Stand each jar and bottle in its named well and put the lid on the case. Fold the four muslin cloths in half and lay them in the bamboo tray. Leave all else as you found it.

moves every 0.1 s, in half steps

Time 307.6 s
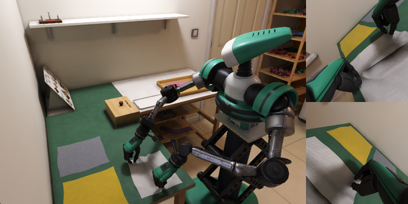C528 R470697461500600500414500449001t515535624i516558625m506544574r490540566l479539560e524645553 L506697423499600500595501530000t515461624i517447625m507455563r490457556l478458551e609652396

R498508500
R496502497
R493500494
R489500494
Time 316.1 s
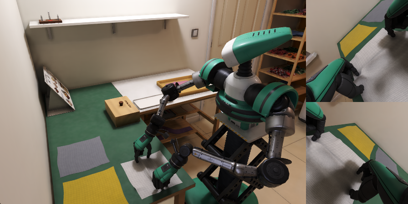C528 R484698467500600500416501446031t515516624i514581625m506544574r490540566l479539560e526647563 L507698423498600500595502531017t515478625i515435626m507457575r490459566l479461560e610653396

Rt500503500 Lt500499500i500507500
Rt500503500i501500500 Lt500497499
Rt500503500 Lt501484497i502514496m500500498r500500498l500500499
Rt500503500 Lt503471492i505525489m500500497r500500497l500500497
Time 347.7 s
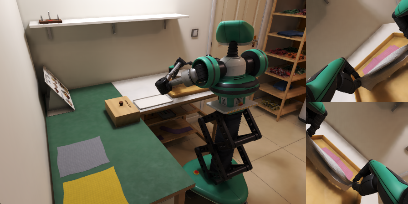C528 R593671715491598519448480583000t512535625i518547624m507545563r490543556l478542551e694639670 L546669693491598519529520406000t512463624i517451625m507455563r490457556l478458551e516647588

R500510498502502500500 L500510498502500500500
R501510496e504498499 L501510494
R504514493504500503500 L504514493504500501500
R504516493 L504518491505500503500
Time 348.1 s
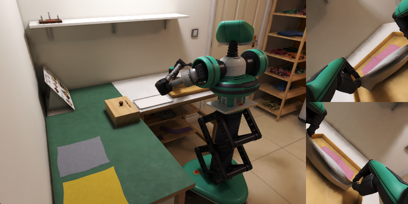C528 R594673714491597520449478583000t512535625i518547624m507545563r490543556l478542551e695639669 L546671693491598520529522407000t512463624i517451625m507455563r490457556l478458551e516648586

R505520487504500503500 L506522489505500503500
R507518487505500503500 L507520485505500503500
R509518484505500503500 L508518483505500503500
R510514482506500501500 L508516481505500503500
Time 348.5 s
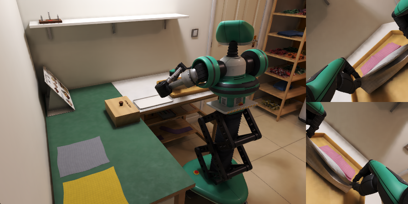C528 R595677712489596524449474582000t512534625i518547624m507545563r490543556l478542551e698642667 L547676690489596524528527408000t512463624i517451625m507455563r490457556l478458551e516650582

R508514479506500501500 L508516481505500503500e494504480
R508514481505500503500 L510516480505500503500
R508514481505500503500 L508516481505500503500
R510514482505500503500 L508516481506500501500
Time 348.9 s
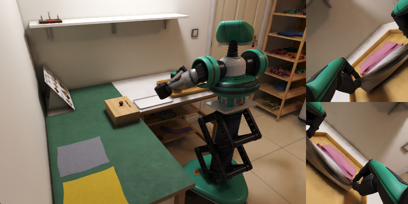C528 R597680708487595528450469581000t512534625i518547624m507545563r490543556l478542551e701643665 L549679686487595528528531409000t512463624i517451625m507455563r490457556l478458551e515652578

R508514481505500503500 L510516480506500501500
R508514481 L510514480504500503500
R508514479504500501500 L508516481504500503500
R510514482506500501500 L508516481504500503500
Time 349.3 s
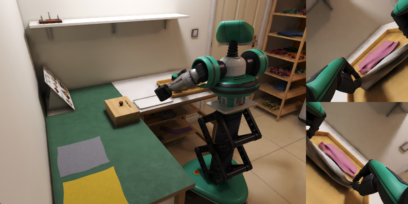C528 R598683705486594531450466580000t512534625i518547624m507545563r490543556l478542551e703645663 L551682683486594531528534410000t512463624i517451625m507455563r490457556l478458551e515653574

R508514481505500503500 L510516480504500501500
R508512481505500503500 L510514482506500501500
R510514480 L508516481505500503500
R510512482504500501500e511500494 L508516479
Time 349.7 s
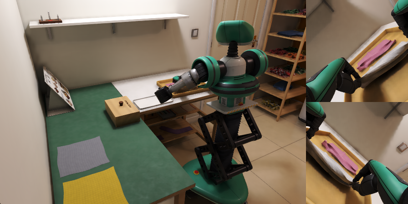C528 R600686700484592535451462579000t512534625i518547624m507545563r490543556l478542551e706647660 L553686678484592535527538412000t512463624i517451625m507455563r490457556l478458551e515655570

R508512481504500503500e509500494 L510516480504500503500
R508512481504500503500 L510514480
R508512479504500501500 L510512480504500501500
R510510482 L508510481t504482494
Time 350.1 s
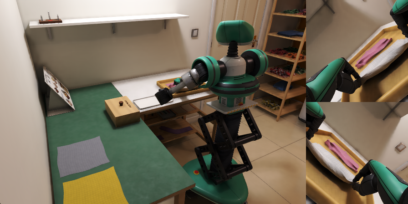C528 R601688697483591537452460578000t512534625i518547624m507545563r490543556l478542551e708647659 L554688675483591537527540412000t512463624i517451625m507455563r490457556l478458551e516656566

R507508485502500500500 L505510485502500502500
R504506491 L504508491
R503504495 L503504495
hold
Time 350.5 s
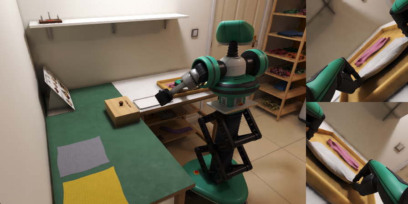C528 R603690694483591538452458577000t512534625i518547624m507545563r490543556l478542551e709648658 L556690672482591538526542413000t512463624i517451625m507455563r490457556l478458551e516657564

hold
hold
Rt504519494i502486493m500500501 Lt504484495i503515494m500500501r500500501l500501501
Rt503508497i500499498m500499505r500499504l500500502 Lt504494498i501502498m500501505r500502503l501502502
Rt503496499i498514501m500498508r500497508l501498504 Lt503506500i498485502m499499507r500502505l501501505
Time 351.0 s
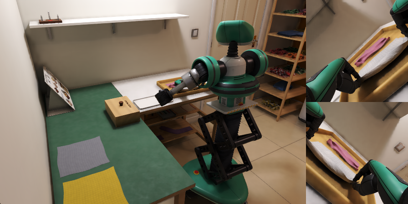C528 R603690694483591538452459577000t513536624i518550625m507544566r490542558l478542552e709648658 L556690672482591538526542413000t512463624i517449625m507456566r490459558l478459552e516657564

Rt502491500i497518501m500500506r500498505l501497507 Lt503511500i498482501m499501509r500502508l501501505
Rt502489501i497519501m499500506 Lt502512501i498482500m500501507l500501503
Rt500493500i499509500m500499503r500500502l500499504 Lt500507500i499492499r500500504l500500502
Rt500498500i500502500m500500503 Lt500502500i500498499r500500502l500500502
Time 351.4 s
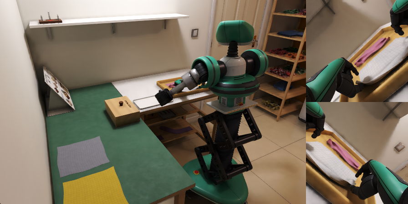C528 R603690694483591538452458577015t515526624i515568625m506543573r490540563l478539559e709648658 L556690672482591538526542413015t515474624i515432625m506457574r490460565l478460557e516657564

Rr500500502 Li500501500
Rr500500502
R500498500 Ll500500501
hold
L500498500
Ll501501501
R500498500
L502498498
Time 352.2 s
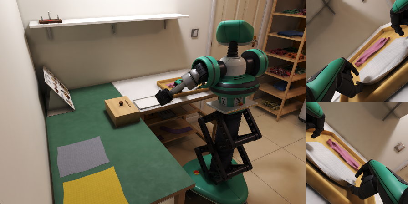C528 R603690694483591538452458577014t515526624i515568626m507544574r490540566l478539559e709648658 L556690672482591538526542413014t515474624i515433625m507457574r490460566l479461560e516657564

R500496498498500500500 L502496498498500498500
R501494494494500499500 L503496496495500497500
R504492493491500496500 L503494495491500496500
R504492491489500494500 L506492493489502494500
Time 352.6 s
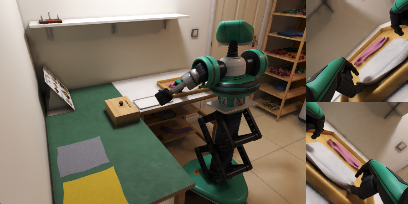C528 R603689693484592535451462579014t515526624i515568626m507544574r490540566l478539559e709647658 L556689671484592535527538412014t515474624i515433625m507457574r490460566l479461560e516656565

R504492489487500493500 L506490491487500493500e492488511
R504490489487500493500 L504490491487500493500
R504488491487500493500 L504488491487500493500
R506484491487500493500 L504484491487500495500
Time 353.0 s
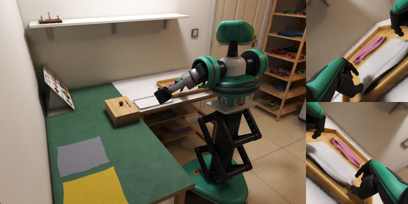C528 R604687691488596526450472582014t515526624i515568626m507544574r490540566l478539559e708645660 L557687669489596526528528408014t515474624i515433625m507457574r490460566l479461560e514654567

R504476491489500496500 L504476493489500496500
R504472491491500496500 L505472495489500496500
R503470495491500496500 L503468495489500494500
R502468498491500496500 L502468498491500496500
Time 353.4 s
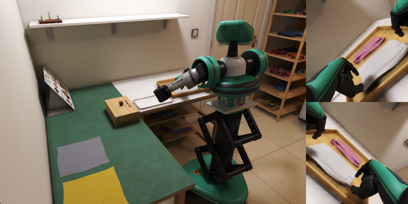C528 R605681688492598518449481584014t515526624i515568626m507544574r490540566l478539559e708643661 L558681667493598517529519406014t515474624i515433625m507457574r490460566l479461560e514653570

R500468502493500496500 L497470504495500497500
R497470505495500497500 L496470507495500497500
R496470509496500497500 L496470507
R496470509496500497500e489484514 L496470509496500499500
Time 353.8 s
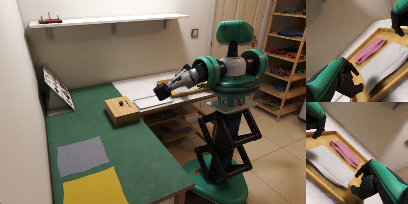C528 R605675690494599514448485584014t515526624i515568626m507544574r490540566l478539559e706641663 L558675668494599514529515406014t515474624i515433625m507457574r490460566l479461560e513651573

R494470509496500497500 L496470509496500499500
R494470509496500499500 L496470509495500497500
R496470509496500499500 L496470509
R498472510496500497500 L496472509496500499500e496484520
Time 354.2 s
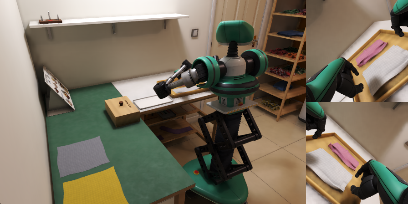C528 R604669691495599511448488585014t515526624i515568626m507544574r490540566l478539559e704638666 L557669670496599511529512405014t515474624i515433625m507457574r490460566l479461560e513649577

R496472509496500497500 L496472509496500499500
R494476507496500499500 L496474507496500497500
R496482507 L497480505496500497500
R499490504498500500500 L497488504
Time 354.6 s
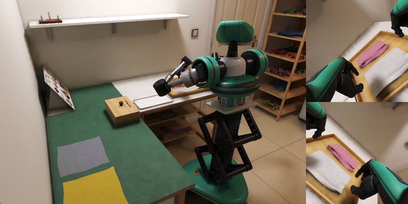C528 R603665693496600509448490585014t515526624i515568626m507544574r490540566l478539559e702637667 L556664672497600508530509405014t515474624i515433625m507457574r490460566l479461560e513647581

R500494502
hold
hold
hold
R496504507t500495500i500505500 L496504509
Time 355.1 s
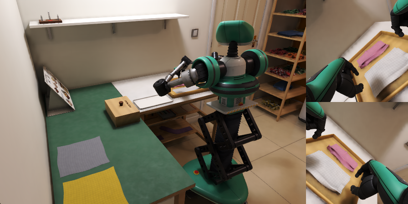C528 R603664693496600508448491585014t515526624i515568626m507544574r490540566l478539559e702637668 L556664672497600508530509405014t515474624i515433625m507457574r490460566l479461560e513647581

R492508517t500489500i500511500 L492508521498500500500
R488516528498500498500t500487500i500512500 L485514532496500499500
R484520538t500491500 L481518541495500497500
R481522543498502500500 L480520549495498497500
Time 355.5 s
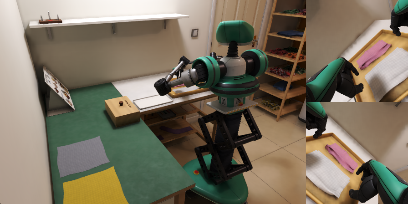C528 R601667698497600508448492585033t515514624i515580626m507544574r490540566l478539559e699638668 L553667678498600505530506405014t515474624i515433625m507457574r490460566l479461560e515647584

R481522545498502500500 L479520553495498497500
R481522545498500500500 L479520551496500497500
R479522545498500500500 L477520551496500497500
R481524545498500498500e474500509 L476520550496500499500
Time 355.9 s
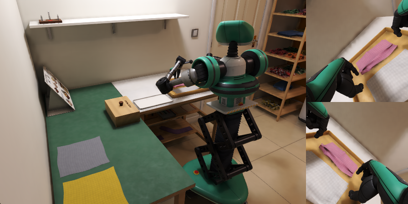C528 R597672708498600505449494586034t515513624i515580626m507544574r490540566l478539559e694639670 L549672689500600501530501405014t515474624i515433625m507457574r490460566l479461560e518647591

R481524545498502498500e472498509 L477522551494498499500
R481522545498502500500 L477522552495498497500
R481522545 L479520553496500497500
R481522545498500500500 L479520551496500497500
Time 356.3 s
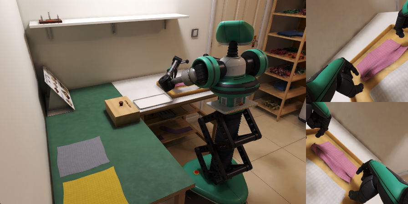C528 R593677718499600503449497586034t515513624i515580626m507544574r490540566l478539559e687640671 L544677700502600496531496405014t515474624i515433625m507457574r490460566l479461560e523646599

R481522545 L477522551496498499500
R481522545498500500500 L477522551496498499500
R481526543 L477524551496500499500
R482532537500502500500 L480528547496500497500
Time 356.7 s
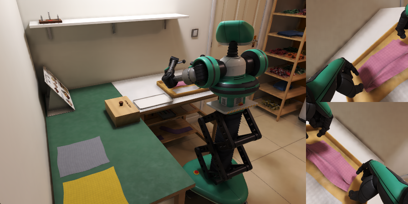C528 R588682727500600501449499586034t515513624i515580626m507544574r490540566l478539559e680640672 L540681710503600492531492405014t515474624i515433625m507457574r490460566l479461560e529643607

R486540528 L484538538496500497500
R493544515 L489546522
R499546506500500500500 L494550509
R500538500 L500542500
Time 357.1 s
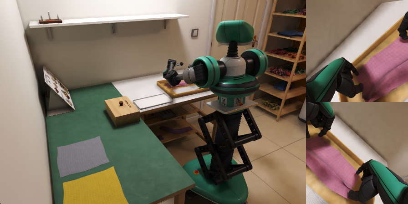C528 R587692731500600500450500586034t515513624i515580626m507544574r490540566l478539559e675643671 L538691716505599490531489405014t515474624i515433625m507457574r490460566l479461560e535642612

R500526498 L500530498
R500514500 L500514500
L500504500
hold
